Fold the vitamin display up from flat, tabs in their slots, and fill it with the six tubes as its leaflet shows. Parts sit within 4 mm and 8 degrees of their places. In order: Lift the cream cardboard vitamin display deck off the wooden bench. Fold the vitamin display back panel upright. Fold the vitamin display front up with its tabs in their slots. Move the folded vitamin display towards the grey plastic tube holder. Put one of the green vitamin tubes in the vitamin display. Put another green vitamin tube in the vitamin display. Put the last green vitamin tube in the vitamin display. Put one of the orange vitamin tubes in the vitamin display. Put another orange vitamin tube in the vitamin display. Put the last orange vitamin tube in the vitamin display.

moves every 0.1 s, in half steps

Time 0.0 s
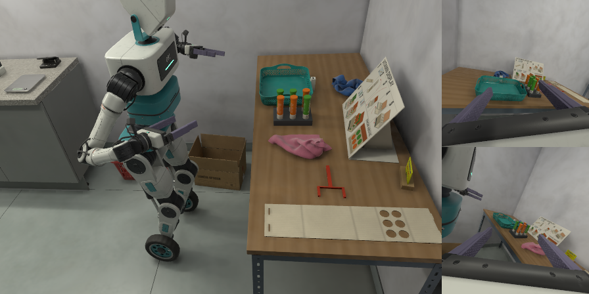C538 R451681523570507571570474433128e351711516 L484687683593507463468463413128e366702661

hold
B500500497
B500500489
B500500479
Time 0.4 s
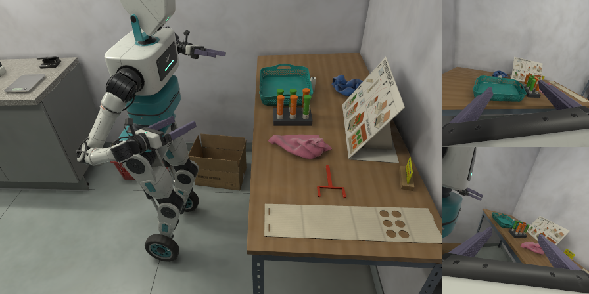C538 R449681522572507569568474432128e350711517 L486687681592507461466463413128e366702662

B500500469
L501500498 B500500459
R498500499 B500500450
B500500442
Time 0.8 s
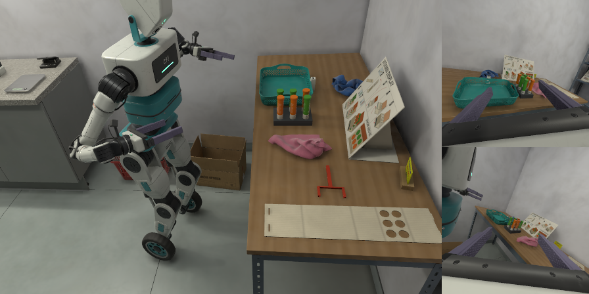C538 R440681516579507560560474424128e340711523 L494687670587507451456463418128e374702665

B500500435
L500500500 B500500430
B500500427
R500500500 B500500424
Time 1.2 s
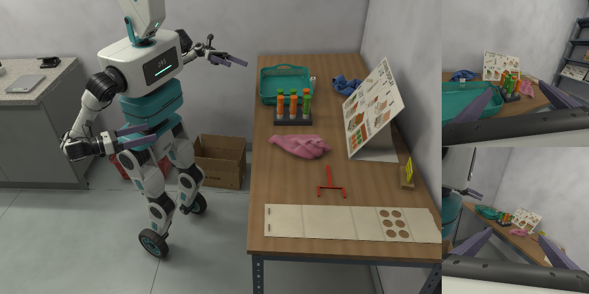C538 R421681508590507542542474413128e325710537 L507687647574507433440463429128e389702668

L500500500 B500500423
B500500423
R500500500 B500500425
L500500500 B500500428
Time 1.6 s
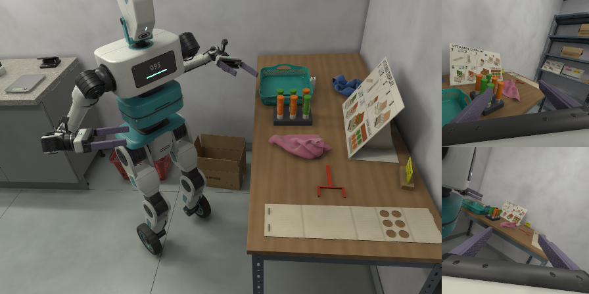C538 R396681505598507517518474405128e312710556 L516687616554507416423463447128e406702668

B500500433
B500500439
B500500446
B500500454
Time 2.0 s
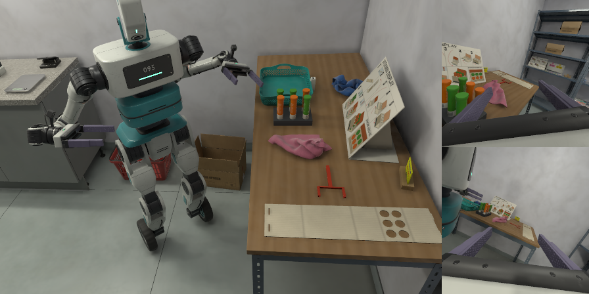C538 R379681507600507498500474403128e306710573 L517687594538507408415463462128e419702665

L499500502 B500500463
B500500473
R503500499 L501500503 B500500483
L501500503
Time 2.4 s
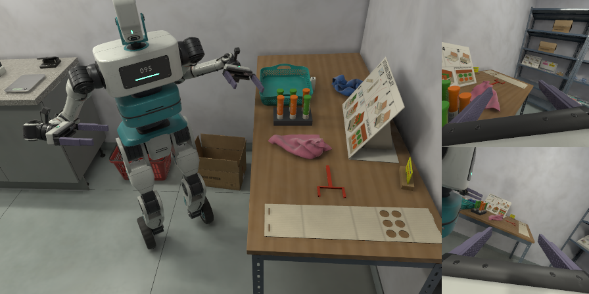C538 R373681508599507491493474404128e304711581 L517687586531507405413463469128e424702663

B505500496
B513500492
B522500485
B531499480
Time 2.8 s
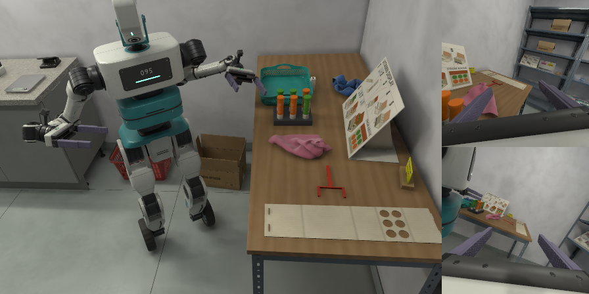C538 R373681504599507489491474404128e306711579 L518687578529507404412463471128e428702657

B540499475
B547499470
B553498465
R500500500 L501500498 B558498462
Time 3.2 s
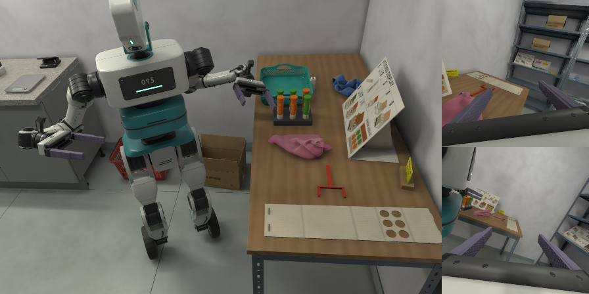C538 R372681486597507478481474405128e312711568 L525687544518507402409463480128e442702636

L499500497 B562498459
B565497457
B567497456
B567497456
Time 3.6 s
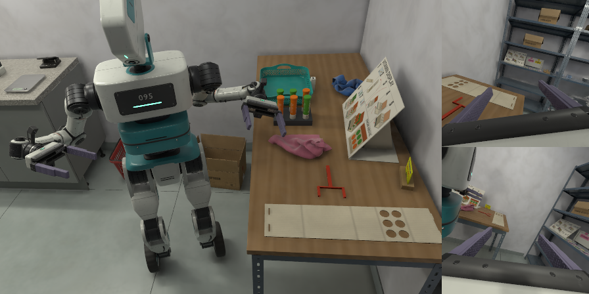C538 R369681463594507465468474409128e320711553 L528687499505507400407463493128e457702603

B566498457
B564498458
B561498460
B556498463
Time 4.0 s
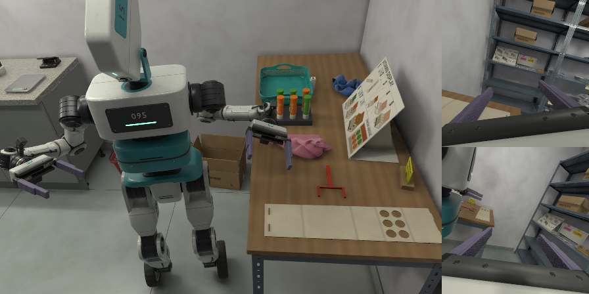C538 R363681444589507455458474413128e326711537 L525687462494507400407463503128e469702568

B550498467
B544498471
B537499476
B529500481
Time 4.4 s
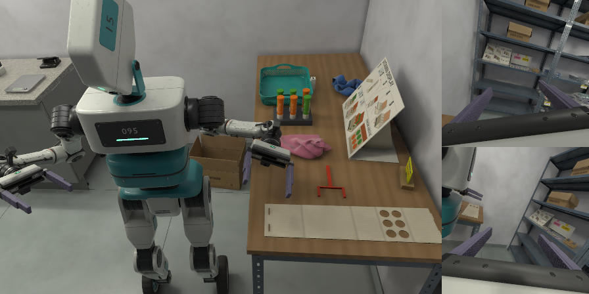C538 R357681429585507447450475417128e329711525 L520687432485507401408463512128e473702543

B520500487
B510500493
L500498504 B503500499
R501500503 B501500506
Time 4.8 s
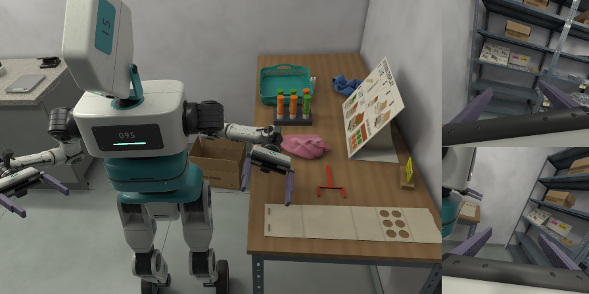C538 R355681425583507445448474418128e329711522 L519687425482507402408463514128e474702536

B503500514
B505500522
R501500498 B506500528
L502500501 B508500535
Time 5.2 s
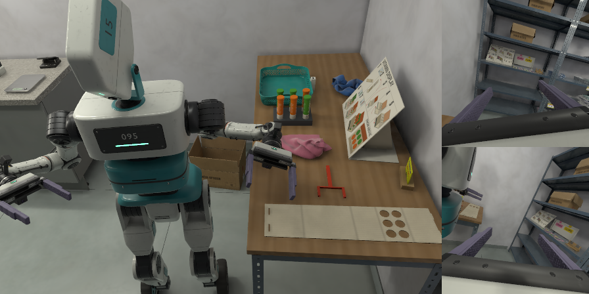C538 R361681418587507452455474415128e328711514 L523687430490507401407463507128e471702538

B510500542
R501500498 B511501548
R501500498 B512501554
B513501560
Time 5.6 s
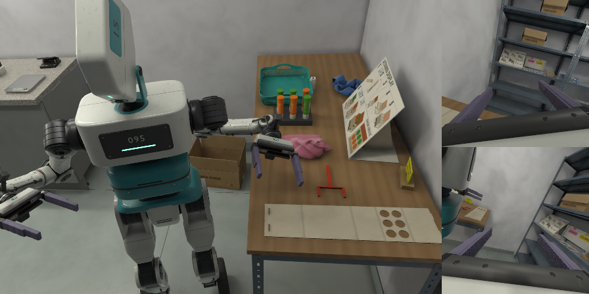C538 R374681405594507466469474409128e326711496 L533687442505507400407463492128e465702540

L500500500 B514501565
B514501569
B515501572
R500500500 B516501575
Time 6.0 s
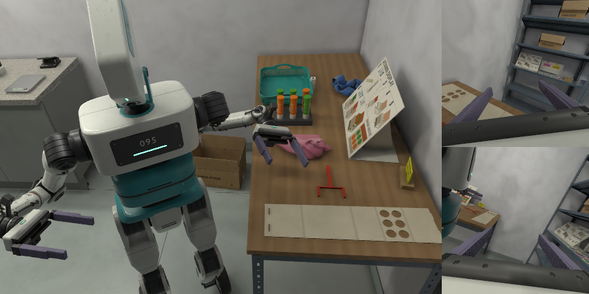C538 R395681390599507487489474404128e328711469 L541687462527507404411463472128e454702542

L500500500 B517501578
B517501580
B517501581
R500500500500500500500 B518501581
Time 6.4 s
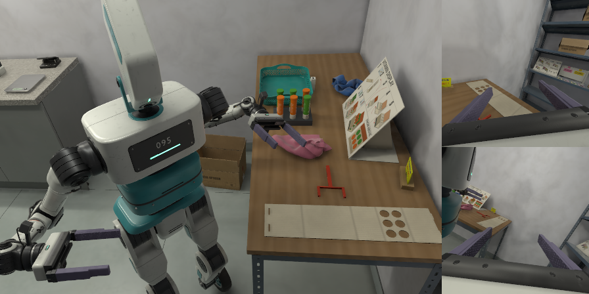C538 R422681379599507512514474404128e337711440 L546687485550507414421463451128e442702542

B518501581
B517502580
B517502578
B516501576
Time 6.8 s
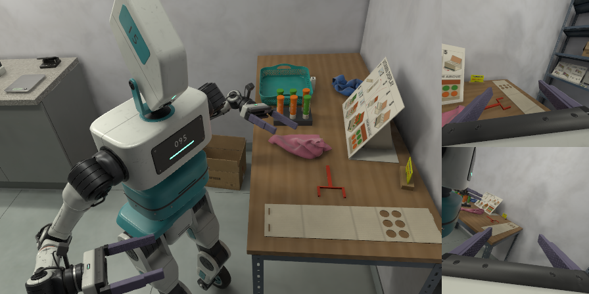C538 R447681376594507534534475410128e354711413 L545687506567507426433463435128e430702538

R500500500 B515501573
B515501569
B514501565
B513501560
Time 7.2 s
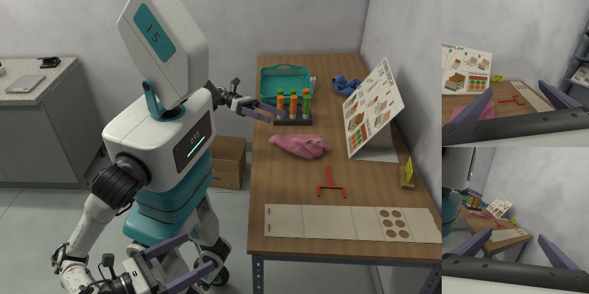C538 R475681379583507555555475420128e373711394 L539687529583507445451463421128e420702533

B512500555
B510500549
L501500498 B509500543
B508500536
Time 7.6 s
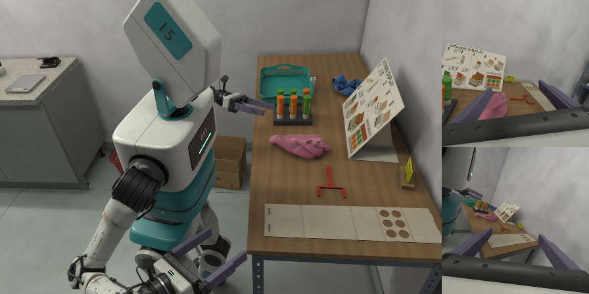C538 R491681383574507567566475429128e389711384 L533687541590507457463463415128e414702528

R498500499 B507500529
B505501522
L500500500 B503500515
B501500508
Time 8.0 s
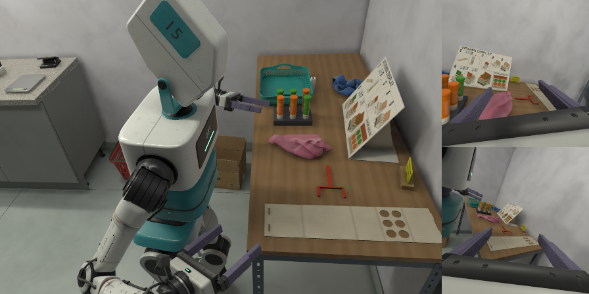C538 R497681386570507571570475433128e397711380 L530687546593507463468463413128e412702525

L501500498
hold
hold
hold
R504504501500498504460 L519502501501500503460
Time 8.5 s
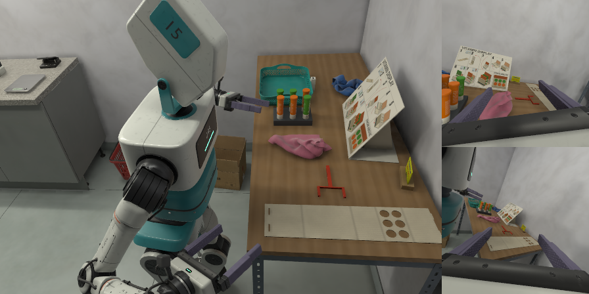C538 R498681386570507571570475433128e397711379 L530687546593507463468463413128e412702525

R509508504501496509460 L543504504504500506460
R514512508501492513460 L572508507509498510460
R518516509502490516460 L595510510510498513500
R522520511501488520460 L613512509513496516460
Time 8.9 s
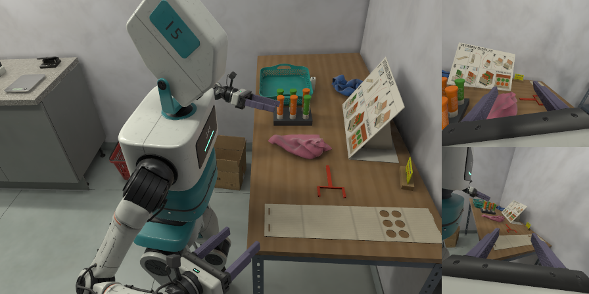C538 R500683387566511574575481436089e399709372 L542688547592514464470465411098e418703543

R523522512502486522460 L623514506514496519480e590482646
R525524512502486522470 L626514492514496519500e615482632
R528522516502488522500 L623514474516494519500e635482610
R531520519501488524500 L614516453516494519500
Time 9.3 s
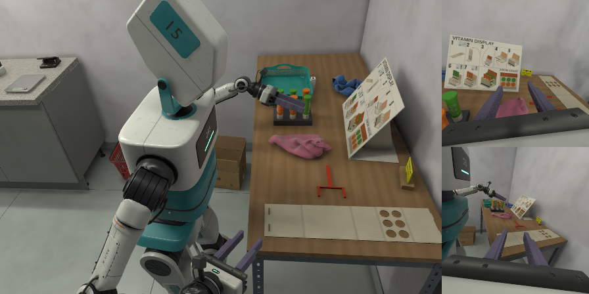C538 R506689391554521582584497446045e405705359 L572692545589532468476472407068e443699572

R532520522501486524500 L603516436514496519500
R533520524502488522500 L586516425515496517500
R535518527503488520500 L571516419513496516500
R534516529501490518500 L555514416510496513500
